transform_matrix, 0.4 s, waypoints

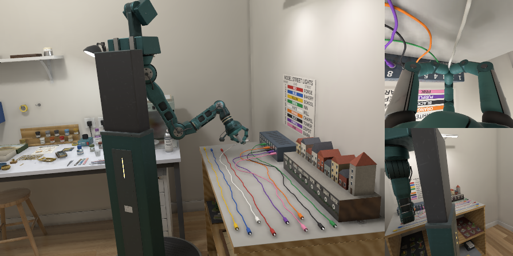R 374 -415 64, 49 -39 -78, 84 45 31, 1, tips 0 -10 136, 9 5 136, -5 3 134. Base. Camera -1257 -938 572, 86 45 -24, 45 -89 -7
matrix: -0.231 0.842 0.488 0.374 0.808 0.445 -0.385 -0.415 -0.541 0.305 -0.783 0.064; gripper: 0.001; thumb: 0.000 -0.010 0.136; index: 0.009 0.005 0.136; middle: -0.005 0.003 0.134
base: 0.000 0.000 0.000

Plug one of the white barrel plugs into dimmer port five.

matrix: 0.058 0.940 0.337 0.371 0.837 0.138 -0.529 -0.482 -0.544 0.313 -0.779 0.052; gripper: 0.000; thumb: 0.000 0.000 0.129; index: -0.003 -0.002 0.126; middle: 0.003 -0.002 0.127
